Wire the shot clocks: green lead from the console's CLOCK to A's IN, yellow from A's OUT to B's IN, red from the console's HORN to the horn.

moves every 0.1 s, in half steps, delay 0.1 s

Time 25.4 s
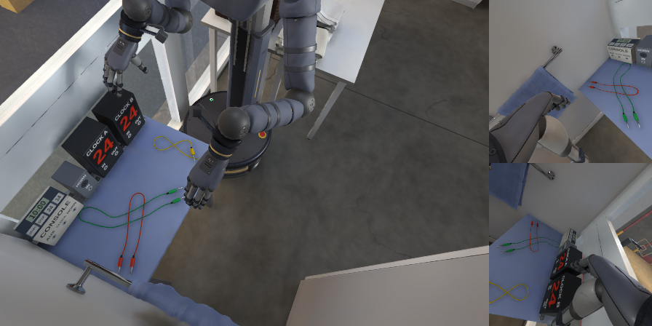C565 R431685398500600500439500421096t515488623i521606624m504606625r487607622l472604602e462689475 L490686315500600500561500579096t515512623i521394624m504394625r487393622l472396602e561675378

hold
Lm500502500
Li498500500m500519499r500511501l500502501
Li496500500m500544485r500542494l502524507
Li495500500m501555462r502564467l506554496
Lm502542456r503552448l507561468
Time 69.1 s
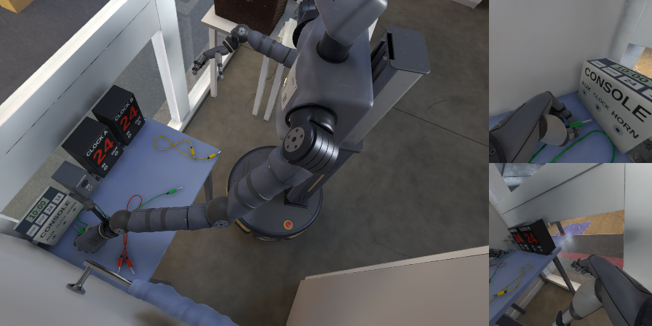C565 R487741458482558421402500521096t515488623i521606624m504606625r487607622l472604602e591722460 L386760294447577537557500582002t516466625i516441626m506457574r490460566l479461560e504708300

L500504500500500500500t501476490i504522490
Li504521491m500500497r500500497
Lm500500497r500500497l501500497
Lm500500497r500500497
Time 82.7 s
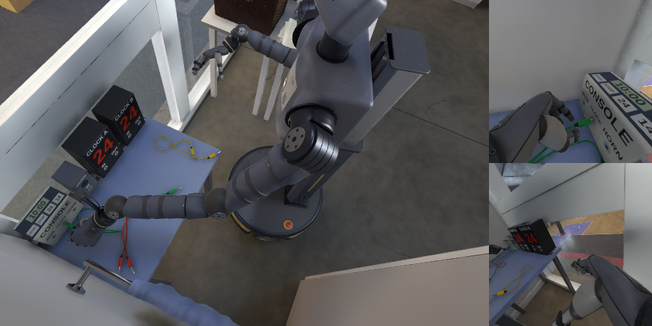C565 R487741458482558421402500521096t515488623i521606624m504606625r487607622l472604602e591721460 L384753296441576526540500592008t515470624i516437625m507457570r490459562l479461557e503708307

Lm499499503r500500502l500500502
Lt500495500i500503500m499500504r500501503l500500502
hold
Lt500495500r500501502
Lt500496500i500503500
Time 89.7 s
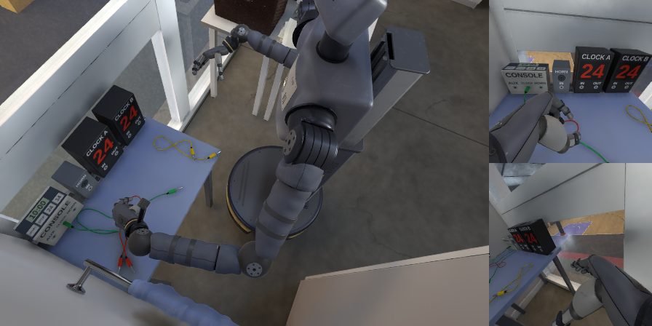C565 R487741458482558421402500521096t515488623i521606624m504606625r487607622l472604602e591721460 L435739318518576562596501471015t515474624i515432626m506457574r490460566l478461560e527699267

L542506526500538500500
L540508522500538500500
L534512521500538500500
L532516520500538500500
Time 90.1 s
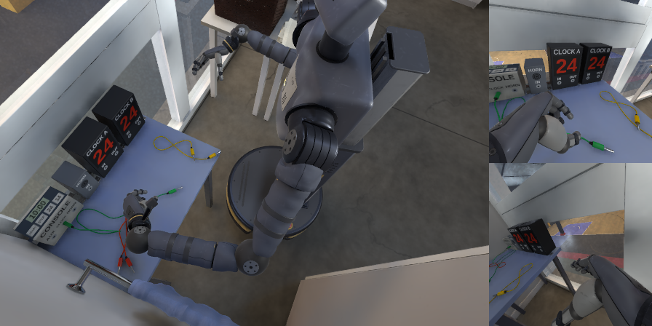C565 R487741458482558421402500521096t515488623i521606624m504606625r487607622l472604602e591721460 L444741323533577555585501448015t515474624i515432626m506457574r490460566l478461560e525700268

L530520519499538498500
L530520519499538498500
L529520517500538500500
L527520516500536500500
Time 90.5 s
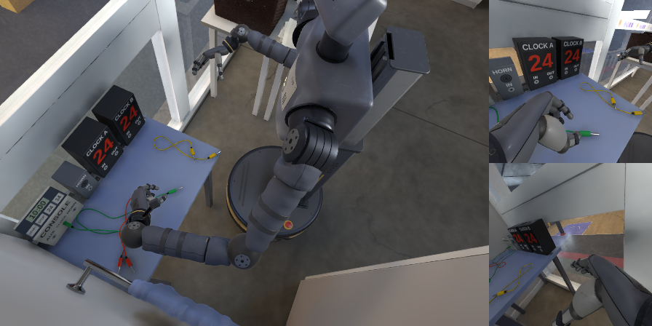C565 R487741458482558421402500521096t515488623i521606624m504606625r487607622l472604602e591721460 L451745327548577543567500426015t515474624i515432626m506457574r490460566l478461560e519701272

L523516514500532500500
L517512513500524500500
L511508507500514500500
L507506503500508500500
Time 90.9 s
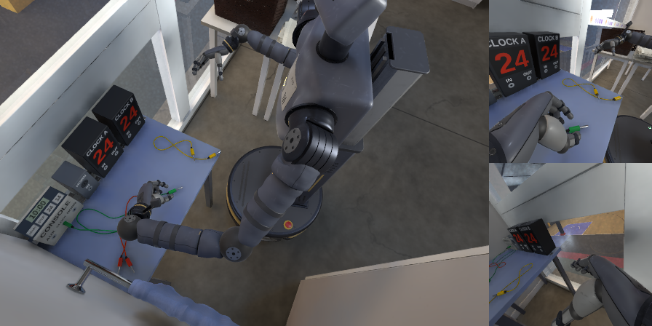C565 R487741458482558421402500521096t515488623i521606624m504606625r487607622l472604602e591721460 L456748329556577531548501412015t515474624i515432626m506457574r490460566l478461560e515702277

L503502501
hold
hold
L499508506
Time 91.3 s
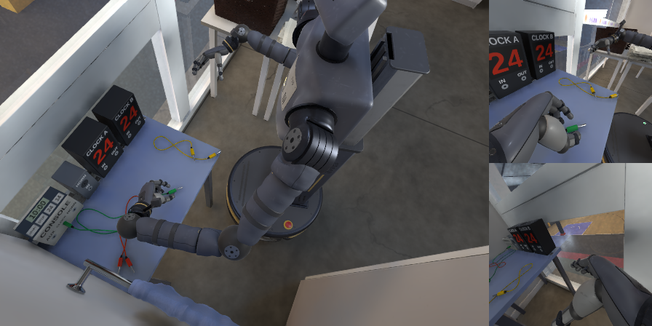C565 R487741458482558421402500521096t515488623i521606624m504606625r487607622l472604602e591721460 L457749330557577529545501411015t515474624i515432626m506457574r490460566l478461560e514702277

L496516509499500498500
L494528513
L493538511
L496540509
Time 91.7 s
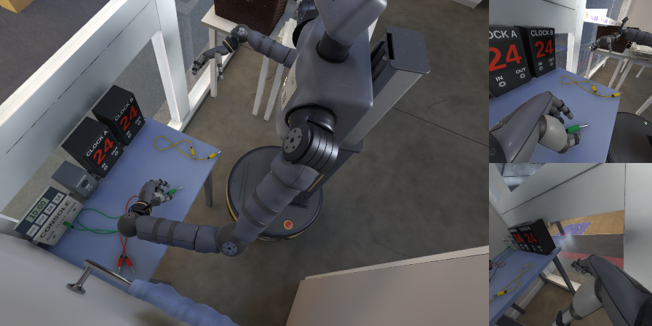C565 R487741458482558421402500521096t515488623i521606624m504606625r487607622l472604602e591721460 L456754332558576529545500410015t515474624i515432626m506457574r490460566l478461560e513703280

L498536504
L499524503
L500514500
hold
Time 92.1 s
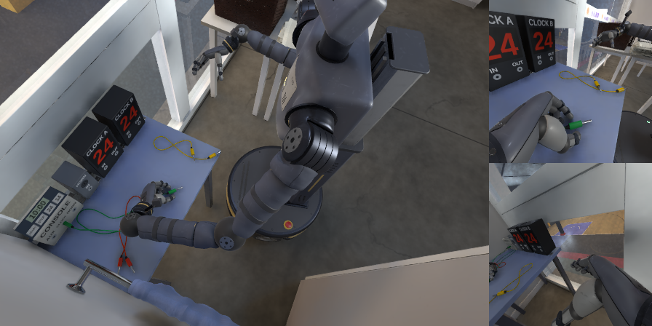C565 R487741458482558421402500521096t515488623i521606624m504606625r487607622l472604602e591721460 L456760333558576529545500411015t516474624i515432626m506457574r490460566l478461560e511704284

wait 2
Lt499495500i500505500
hold
L502506499t499495500i500506500
L502506499t499495500i500507500
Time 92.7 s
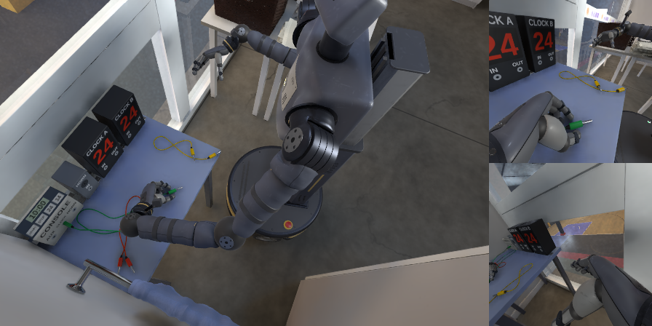C565 R487741458482558421402500521096t515488623i521606624m504606625r487607622l472604602e591721460 L456760333558576529545500411011t516471625i515434626m506457574r490460566l478461560e511704284

Lt499495500i500507500
Lt499495500i501508499
Lt499495500i501509499
Lt499495499
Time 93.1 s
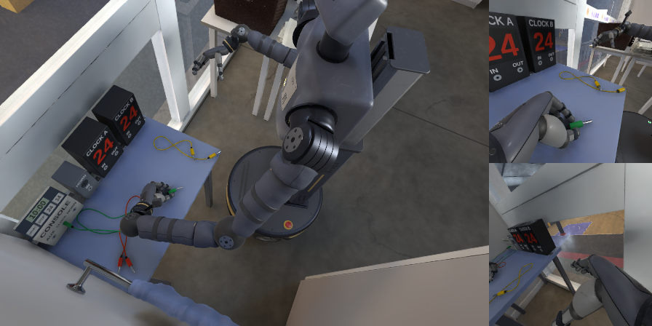C565 R487741458482558421402500521096t515488623i521606624m504606625r487607622l472604602e591721460 L456760333558576529545501411003t516467625i516440626m506457574r490460566l478461560e511704284

Lt499492497i501510496r500500499l500500499
Lt500484494i503518493m500500497r500500497l501500497
Lt501477490i504524488
Li504523490m500500497r500500497l501499497
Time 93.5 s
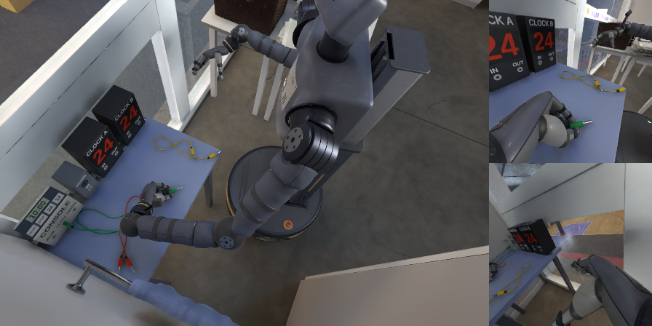C565 R487741458482558421402500521096t515488623i521606624m504606625r487607622l472604602e591721460 L456760333558576529545500411001t517465624i516443626m506456573r490460565l478461558e511704284

Lt501477491m500500497r500500497l501499497
Lm500500497r500500497
Lt501478491m500500497r500500497l500500498
R500500500
